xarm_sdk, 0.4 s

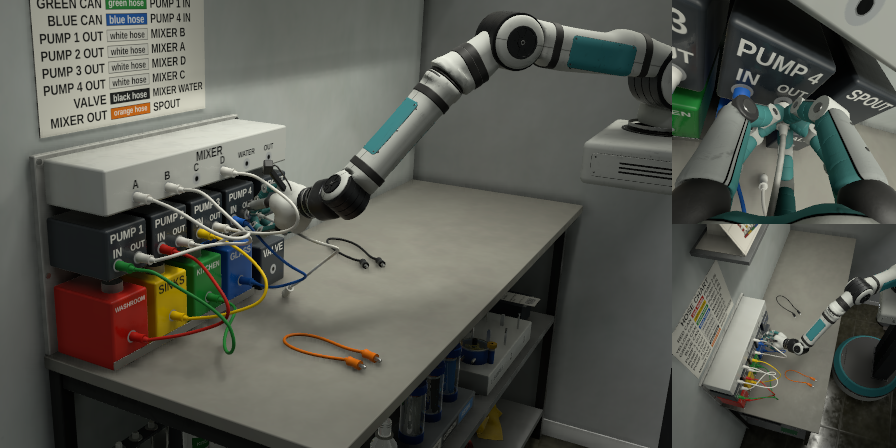R 752 393 194, 91 -23 -35, -36 -85 -37, 11, tips 0 -11 144, 9 -3 141, 9 8 143, -9 15 145, -13 -6 144. Base. Camera -110 1666 641, 45 -84 -29, -88 -48 3
arm.set_servo_cartesian([751.8, 393.5, 194.4, -132.9, -59.4, -65.8])
arm.set_gripper_position(58)
arm.move_thumb(0.0, -10.6, 143.6)
arm.move_index(8.9, -3.2, 141.5)
arm.move_middle(8.7, 8.3, 143.4)
arm.move_ring(-9.0, 15.2, 145.5)
arm.move_little(-12.8, -6.0, 144.2)
base.move(0.0, 0.0, 0.0)

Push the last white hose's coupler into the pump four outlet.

arm.set_servo_cartesian([763.2, 391.7, 197.5, -132.4, -59.6, -66.7])
arm.set_gripper_position(75)
arm.move_thumb(0.0, 8.6, 129.4)
arm.move_index(-14.8, 5.0, 121.4)
arm.move_middle(-10.9, -14.9, 118.9)
arm.move_ring(10.3, -14.6, 119.2)
arm.move_little(16.4, 5.3, 119.8)
base.move(-0.1, 0.3, 0.0)
